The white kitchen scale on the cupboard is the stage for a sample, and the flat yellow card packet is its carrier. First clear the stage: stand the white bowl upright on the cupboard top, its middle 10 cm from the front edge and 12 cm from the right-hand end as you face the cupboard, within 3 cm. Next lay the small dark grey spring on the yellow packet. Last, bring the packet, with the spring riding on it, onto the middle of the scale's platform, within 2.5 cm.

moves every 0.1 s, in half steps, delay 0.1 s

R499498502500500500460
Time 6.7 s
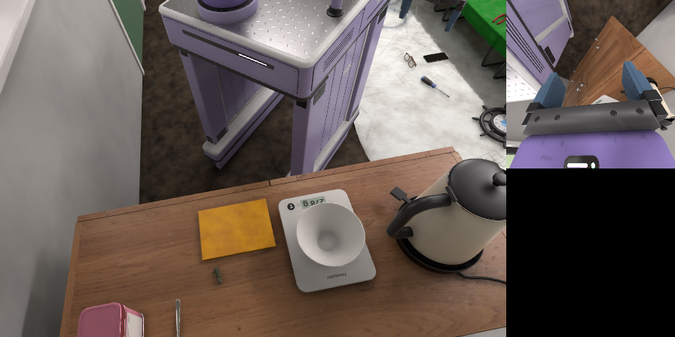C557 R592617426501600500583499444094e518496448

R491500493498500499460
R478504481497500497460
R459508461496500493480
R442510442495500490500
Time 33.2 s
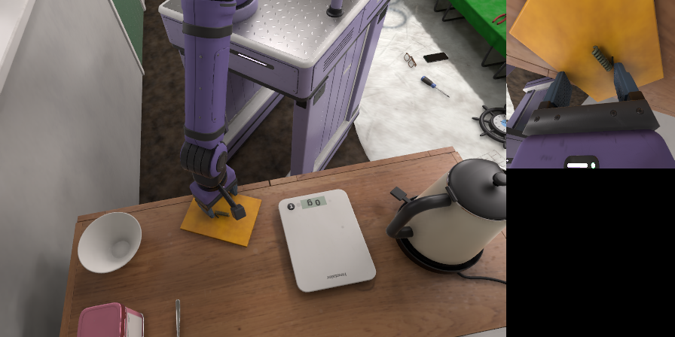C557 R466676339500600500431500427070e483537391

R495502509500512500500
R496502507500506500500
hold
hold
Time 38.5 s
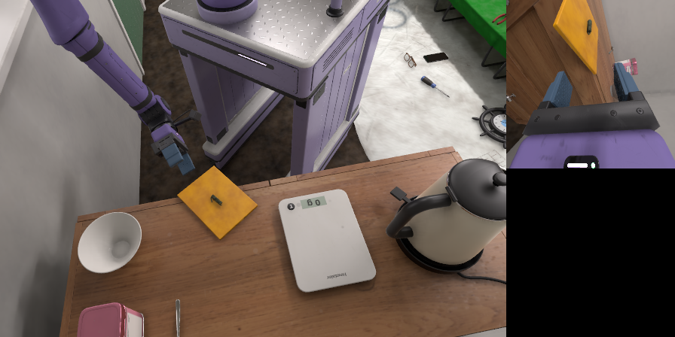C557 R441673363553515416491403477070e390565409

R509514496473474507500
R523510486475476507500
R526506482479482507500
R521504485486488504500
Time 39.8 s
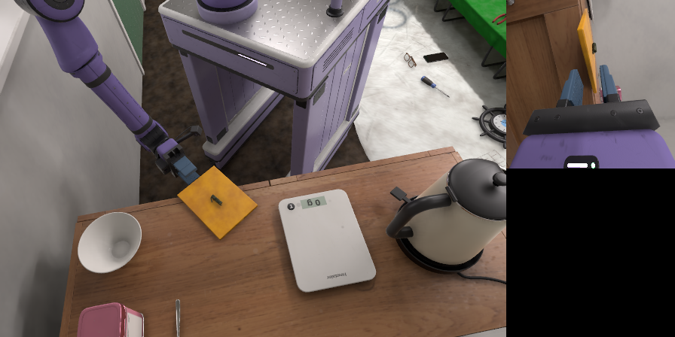C557 R448677356570500428501400500030e395575403

R527498470
R524500476
R512500487501500498500
hold
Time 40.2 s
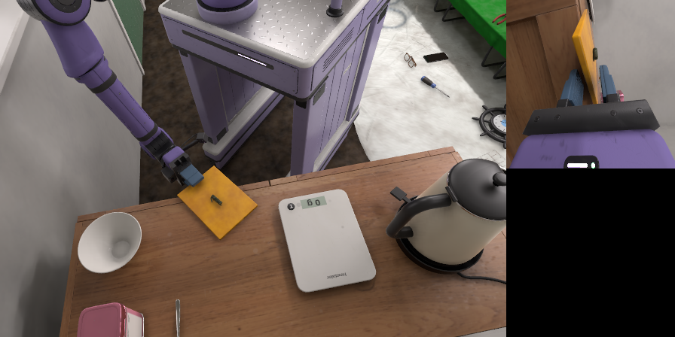C557 R453677350570501429501400499030e397576401

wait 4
R502498501
hold
hold
R502498501499500502470
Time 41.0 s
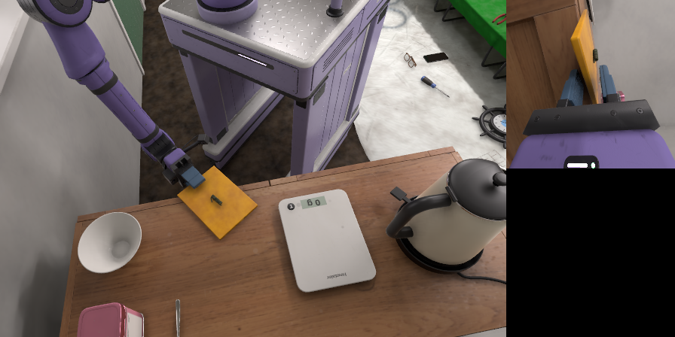C557 R453677350570501429500400499030e397576401

hold
hold
hold
hold
hold
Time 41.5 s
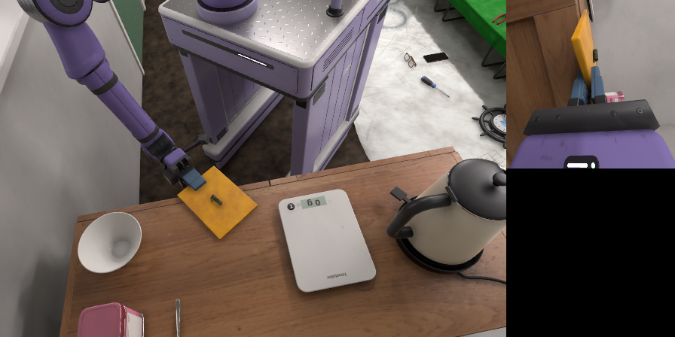C557 R453677350570501429500400500007e398576401

R501484502500500500500
R501468502
R502450501e507452504
R505438497500498500500
R518434487500490500500
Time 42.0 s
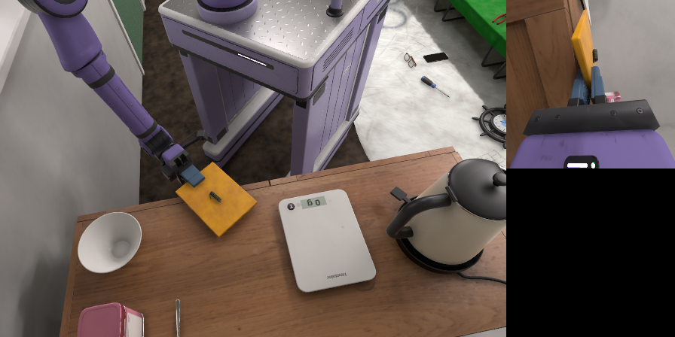C557 R453669350571501429501400499007e399566402

R535442473498482499500
R551464461500474500500
R559486453499470502500
R564498450499468502500
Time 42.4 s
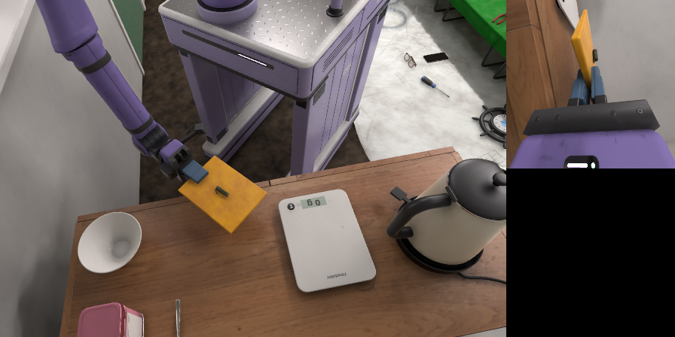C557 R462660343581501441501400499007e407560398

R566500450499468502500
R566498450499468502500
R564498450500468500500
R562500451502468501500
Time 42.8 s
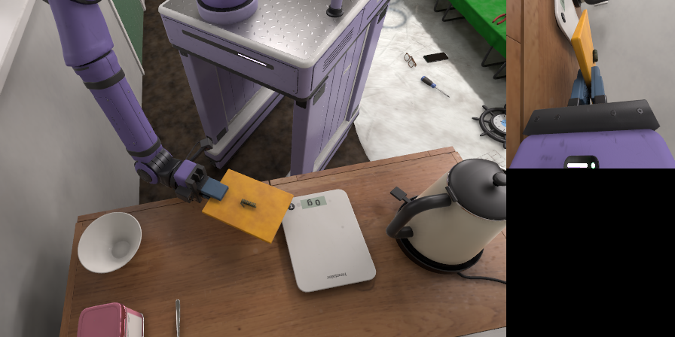C557 R476660332593502462502400500007e419564390

R562500451501468502500
R562498451499470502500
R564498452499468502500
R562498451499468502500
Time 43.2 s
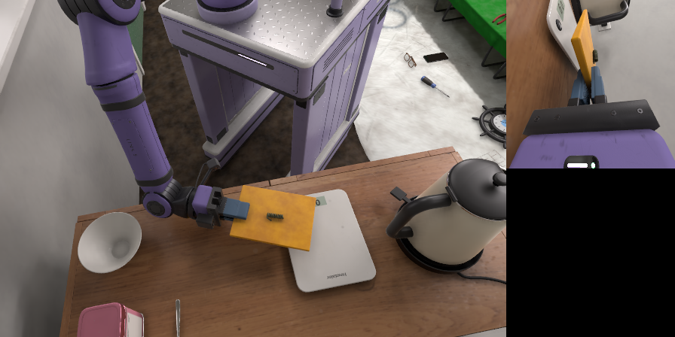C557 R487660322598503483503400500007e430570385

R562498451500468500500
R560500451500468500500
R557502454499470502500
R540508468500480508500
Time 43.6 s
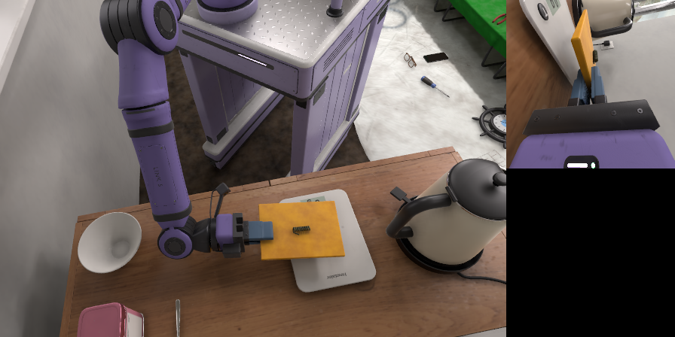C557 R501660311600505508504400501007e445583379

R526514482498488514500
R510514493496496513500
R502514499497500512500
R499514502498500508500
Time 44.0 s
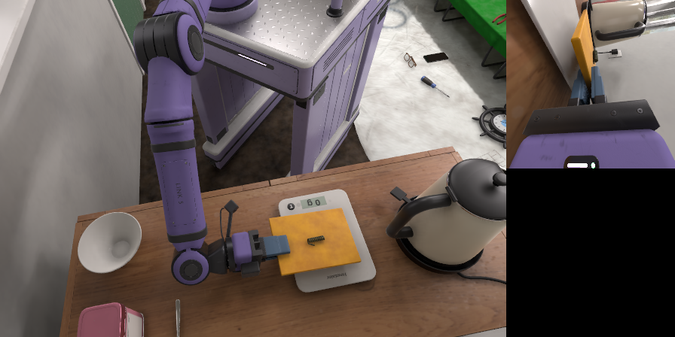C557 R507664306597514519514401503007e454591378

R501510502499500504500
hold
R499500502
hold
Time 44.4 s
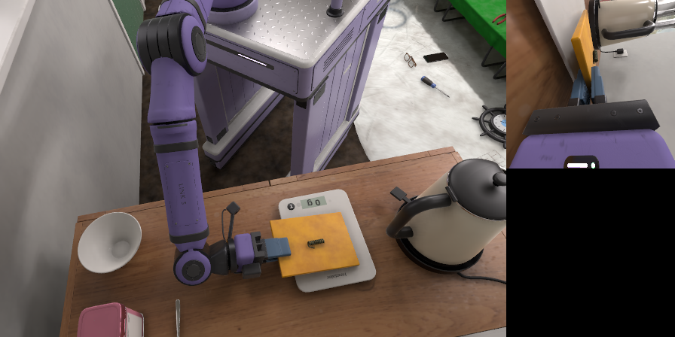C557 R507666306597517519517401504007e455592377

hold
hold
hold
R501496502500500500540
R501496502500500500540
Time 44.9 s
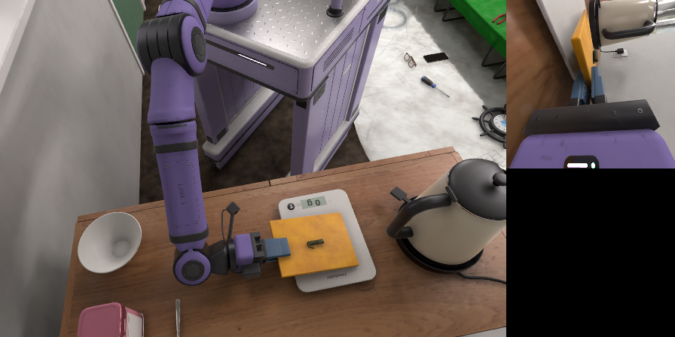C557 R507666306597517518517401503020e455592377

R499498502500500500540
R499498502500500500523
hold
hold
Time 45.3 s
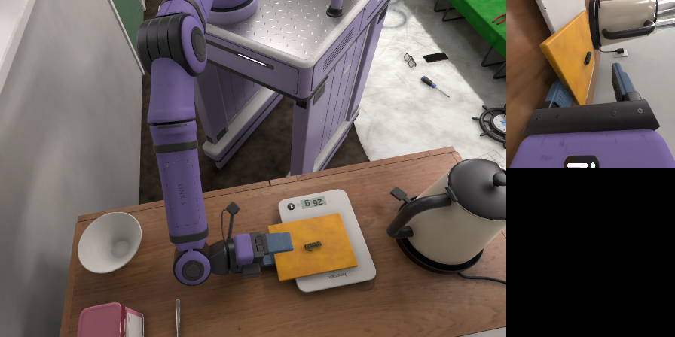C557 R507666306597517518517401503064e455592377

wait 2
R499500502
R499504502
R501506502
R501506502
R499506502
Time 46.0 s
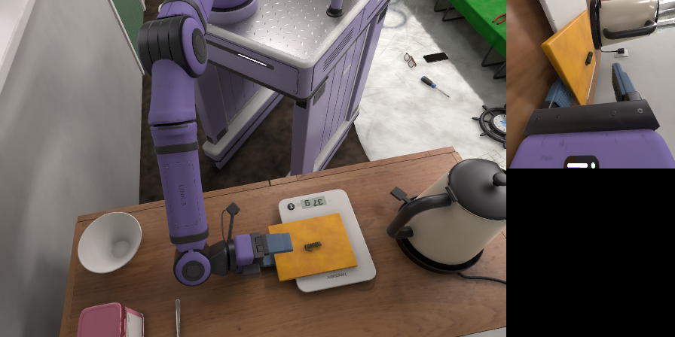C557 R507667306597517519517401503064e455593377

R499498502
hold
hold
hold
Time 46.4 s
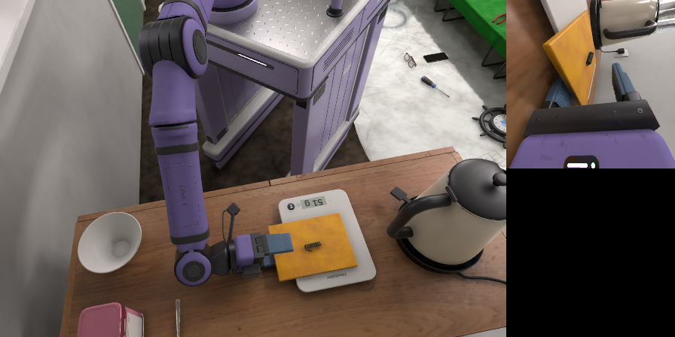C557 R507667306597517519516401503064e455593377

hold
hold
R487496501
R476494497
R466492494
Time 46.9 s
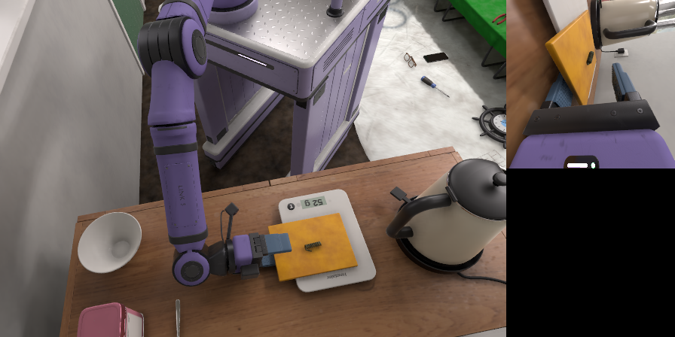C557 R505667306597517519516401503064e455593377

R466490494
R476486497
R491480502
R509484505
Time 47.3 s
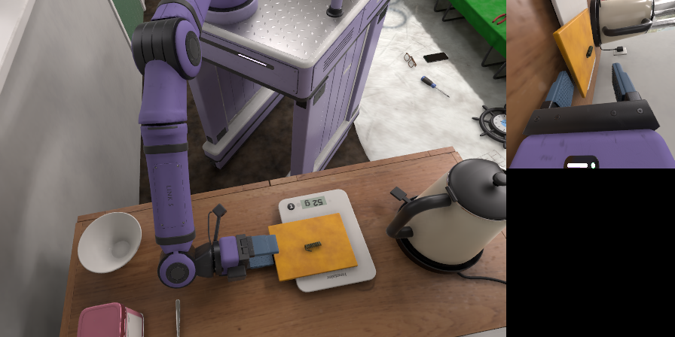C557 R500665305597517519517401503064e452592378

R521492506
R527498506
R527496506
R527498508
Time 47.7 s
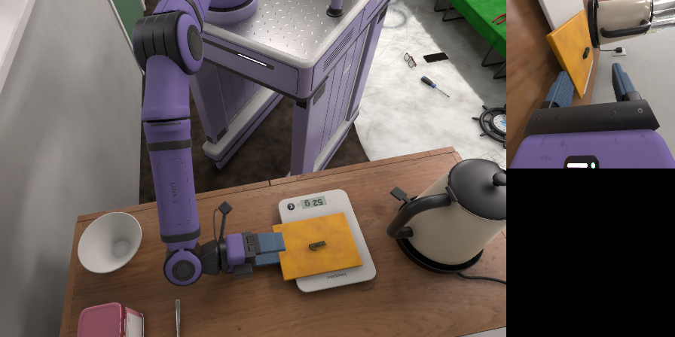C557 R504664305597517518517401503064e453591378

R523498507
R513498504
hold
hold
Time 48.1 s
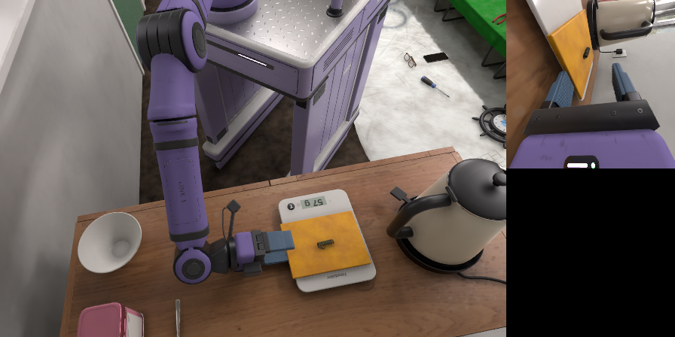C557 R508664306597517519517401503064e456590377

hold
R484490499
R465480498
R457454506
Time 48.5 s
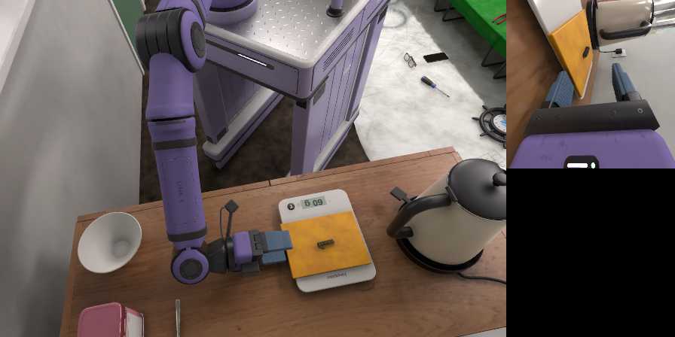C557 R504662306597517518517401503064e454588378

R461432520
R465412527e469404514
R473416530e472408517
R483432524
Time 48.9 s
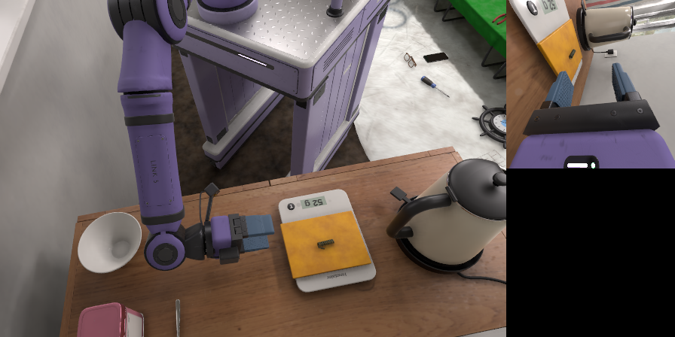C557 R497648310597517518517401503064e449575379

R489454518
R495476511
hold
hold
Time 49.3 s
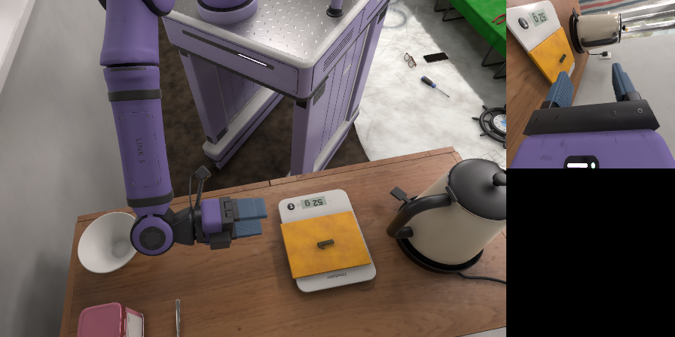C557 R495640313597517518517401503064e447563382

hold
hold
hold
hold
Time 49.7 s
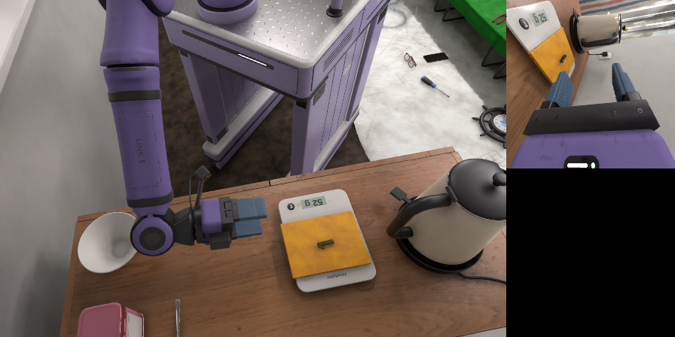C557 R495640313597517518517401503064e447563382

hold
hold
hold
hold
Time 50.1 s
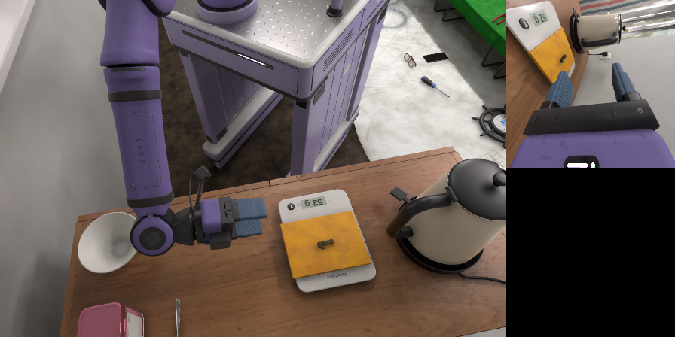C557 R495640313597517518517401503064e447563382

done
